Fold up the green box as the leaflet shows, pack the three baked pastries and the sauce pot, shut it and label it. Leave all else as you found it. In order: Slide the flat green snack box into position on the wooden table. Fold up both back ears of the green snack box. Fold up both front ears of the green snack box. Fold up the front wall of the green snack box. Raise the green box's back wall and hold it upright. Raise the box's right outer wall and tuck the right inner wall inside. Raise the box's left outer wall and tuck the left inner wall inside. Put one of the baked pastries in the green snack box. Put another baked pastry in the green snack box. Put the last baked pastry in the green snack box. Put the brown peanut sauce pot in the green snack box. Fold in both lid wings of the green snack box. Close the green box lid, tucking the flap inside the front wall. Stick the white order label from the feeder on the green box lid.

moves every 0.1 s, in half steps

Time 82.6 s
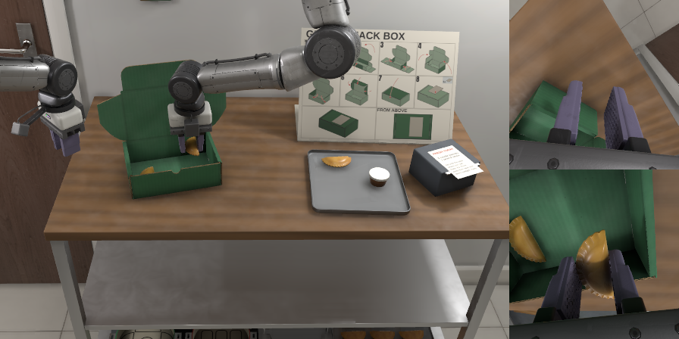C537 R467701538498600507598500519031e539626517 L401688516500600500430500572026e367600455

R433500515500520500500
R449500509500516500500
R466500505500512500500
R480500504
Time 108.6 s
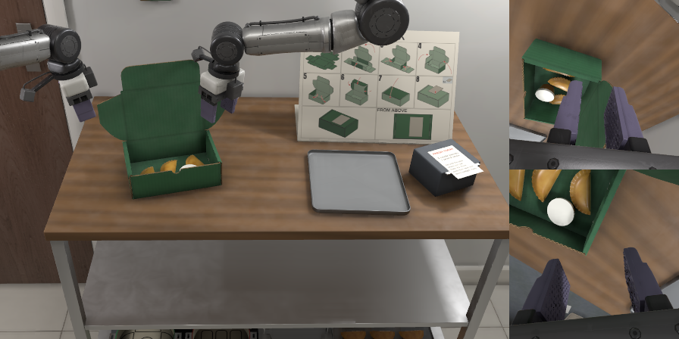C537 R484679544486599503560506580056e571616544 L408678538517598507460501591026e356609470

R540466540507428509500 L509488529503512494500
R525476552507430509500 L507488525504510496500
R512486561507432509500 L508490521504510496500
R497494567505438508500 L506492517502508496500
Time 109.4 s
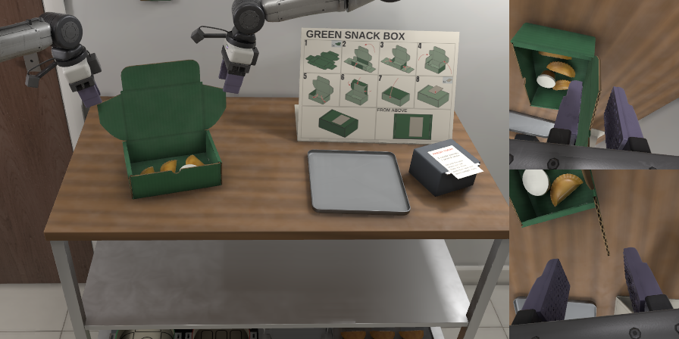C537 R488674567475597494478501598056e577605575 L411674547524597507471500596026e354612478

R496500519502486502500 L500498504
hold
hold
hold
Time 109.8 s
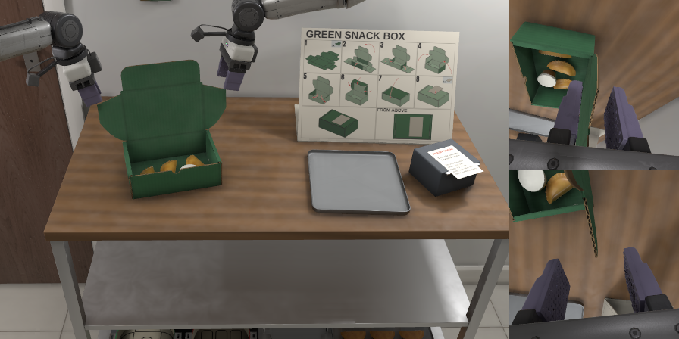C537 R488674569475597493472500596056e577605577 L411674547525597507472500596026e353612479

hold
R500500498 L498500502 B500499502
R500500498500502500500 L498500504500502500500 B500498505
R502500496500504500500 L499500506500504500500 B500498509
R502500496500504500500 L497500506500506500500 B499497511
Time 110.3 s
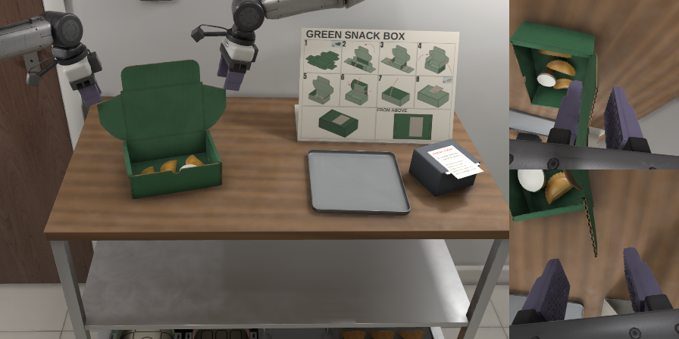C537 R488674569475597493472499596056e577605578 L411674547525597507472500596026e354612478

R499500494500506500500 L495500509500506500500 B499496513
R502500494500506500500 L497500510500506500500 B499495515
R500500494500508500500 L497500512500506500500 B499495517
R500500492500508500500 L495500512500508500500 B498495519
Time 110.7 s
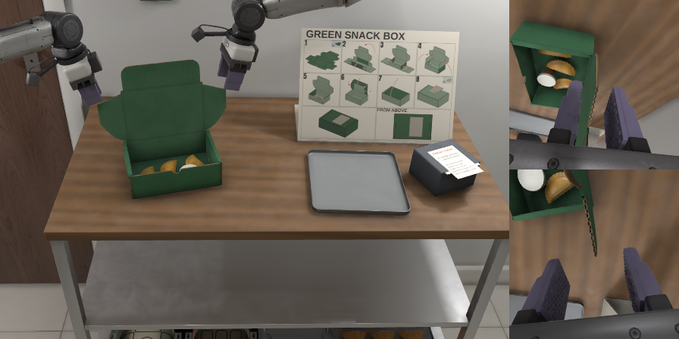C537 R488674569475597493473499596056e577605582 L411674547525597507472500596026e357613476

R500500492500508500500 L493500514500510500500 B498494521
R502500492500508500500 L494500516500508500500 B499494522
R502500494500510500500 L494500520502508500500 B498494523
R500500492500510500500 L494500518500510500500 B497494523
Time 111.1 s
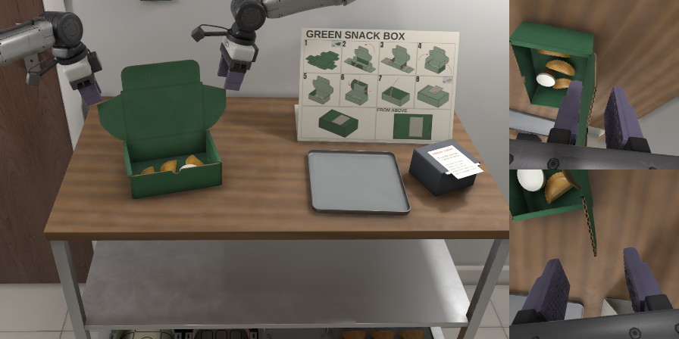C537 R488674570475597493473499596056e576606587 L411674548525597507472500596026e361614473

R500500488500510500500 L494500514500510500500 B498493524
R500500494500510500500 L493500520500510500500 B498493524
R500500494500508500500 L493500518500510500500 B497494523
R501500490500508500500 L493500516500508500500 B497494522
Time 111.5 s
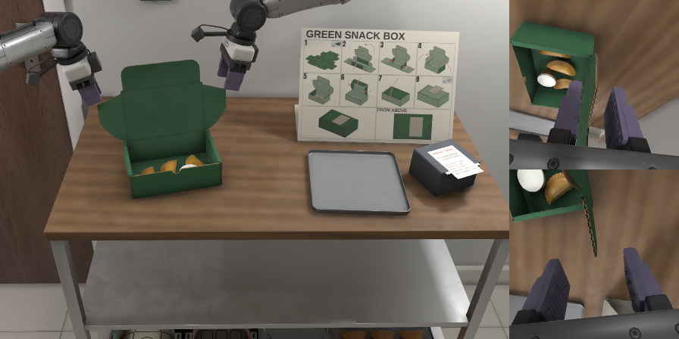C537 R488674569475597493472499596056e575606592 L411674547525597507473500596026e365615471

R501500494500508500500 L494500518500508500500 B498494521
R500500496500508500500 L496500518500508500500 B498495520
R499500496500508500500 L494500513500508500500 B498495518
R499500492498506500500 L494500511500506500500 B498496516
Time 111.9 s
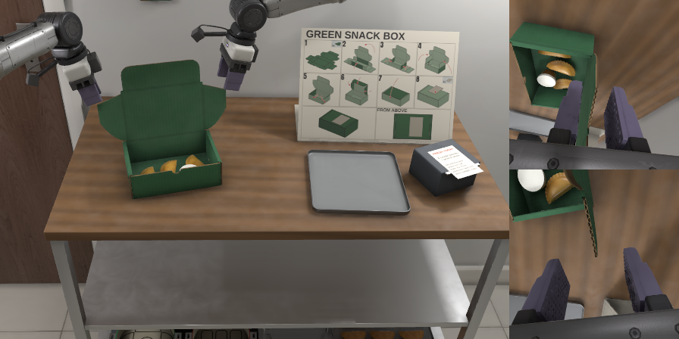C537 R488674569475597493473500596056e574607597 L411674547525597507473500596026e370616469

R502500498500506500500 L498500514500506500500 B498496514
R501500496500504500500 L499500508e505506509 B498497512
R500500498500504500500 L497500508500504500500e503506505 B498498509
L497500504 B499498506
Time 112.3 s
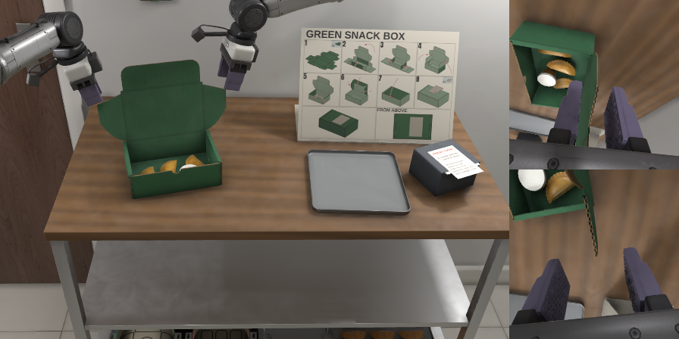C537 R488674569475597493472500596056e574607599 L411674547525597507473500596026e374618467

R498500500 L497500504 B500499503
hold
hold
hold
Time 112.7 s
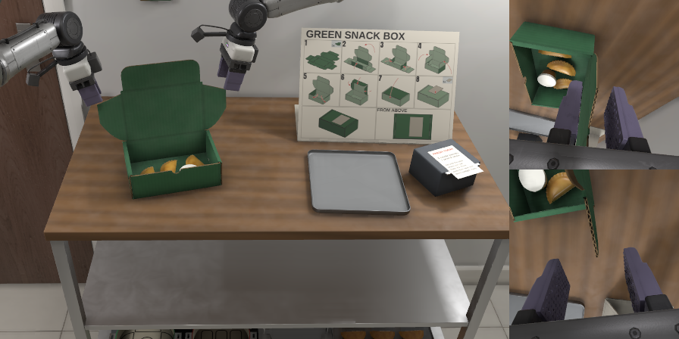C537 R488674569475597493472500596056e573608600 L411674547525597507473500596026e374618467

hold
hold
R500500500500500500470
hold
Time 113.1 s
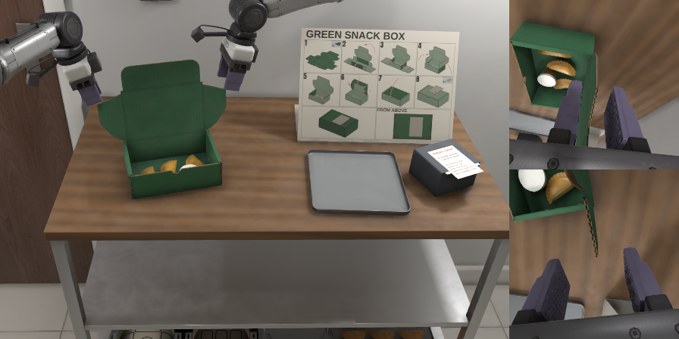C537 R488674569475597493472500596056e573608600 L411674547525597507473500596026e374618467

hold
hold
hold
hold
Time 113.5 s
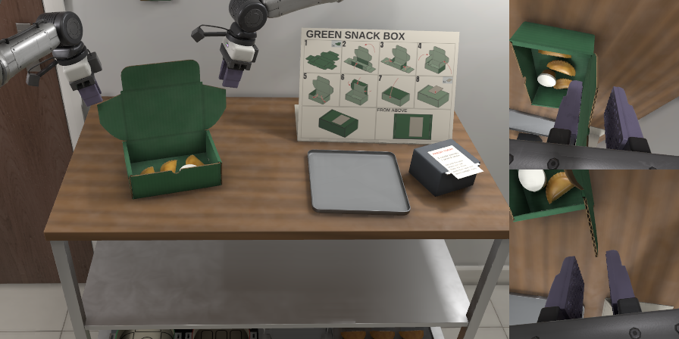C537 R488674569475597493472500596026e573608600 L411674547525597507473500596026e374618467

hold
R496508499 L504508503
R490518500 L509518506
R484528499498502500500 L515528509
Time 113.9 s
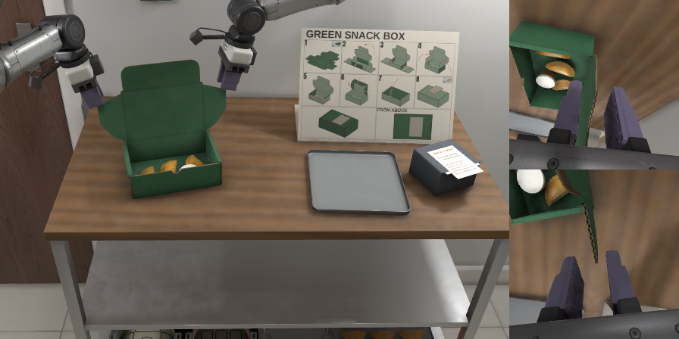C537 R486676569475597493472500596026e572609599 L412677548525597507473500596026e375619468

R482538499 L517536509498500500500
R482540499 L517538507
R484536497 L515536507
R488526498 L511526504
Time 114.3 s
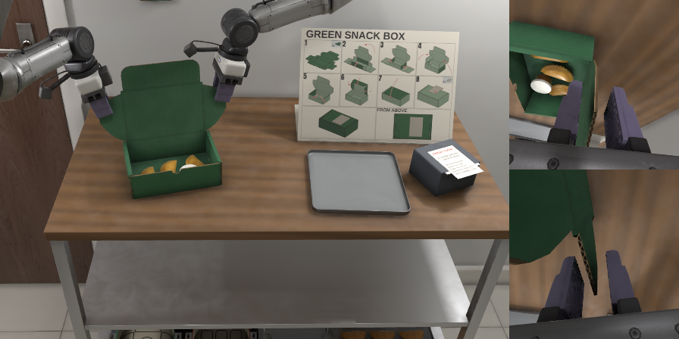C537 R483684568475597492473501596026e568613597 L415684550525597506473501596026e379622471

R494516499 L507516503
R496508499 L504508501
hold
hold
hold
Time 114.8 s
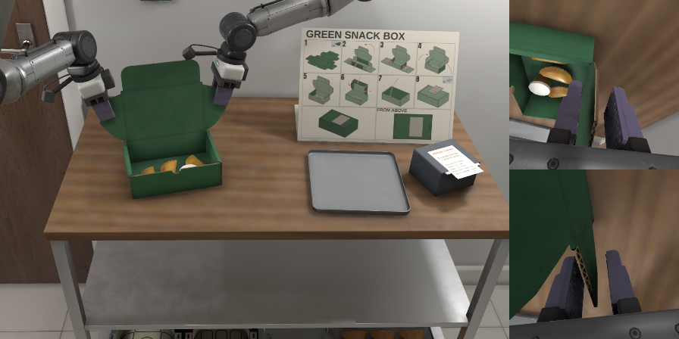C537 R482686568475597492473501596026e567614597 L416686550525597506473501596026e380623471

R500500500500500500474 L500500500500500500474
hold
hold
hold
hold
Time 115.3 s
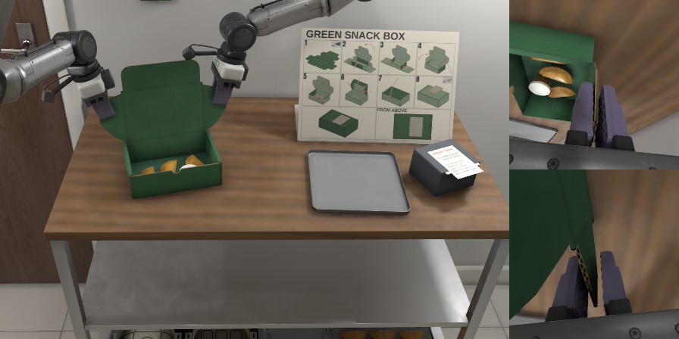C537 R482686568475597492473501596012e567614597 L416686550525597506473501596004e380623471

hold
hold
hold
hold
hold
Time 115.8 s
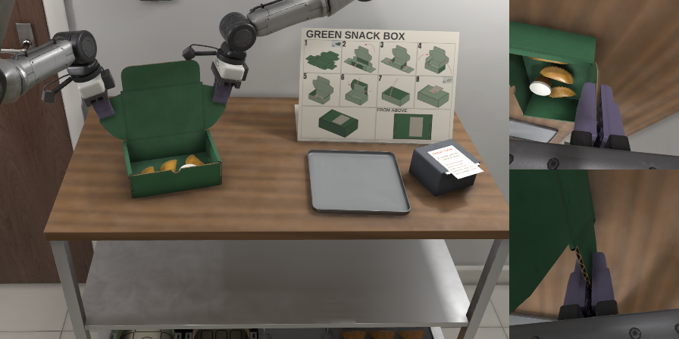C537 R482686568475597492473501596003e567614597 L416686550525597506473501596002e380623471

R501500496502510500500 L501500496502490500500
R502500492502522500500 L503500493502478500500
R504500480504538501500 L507500483506462501500
R503502474507554503500 L510502478508446502500e557492438
